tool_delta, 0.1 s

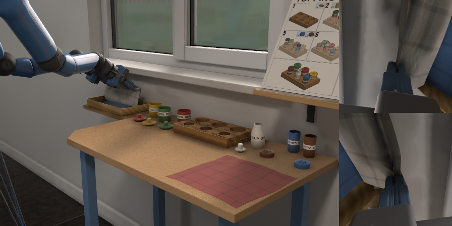R -165 345 1795, 68 62 40, 46 -78 42, 2. L -293 345 1930, 57 62 54, -45 78 -43, 2. Base. Camera 447, 0 25 97, 100 1 0

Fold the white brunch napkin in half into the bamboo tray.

R499484499509500498501 L500514498491500500501 B500500500
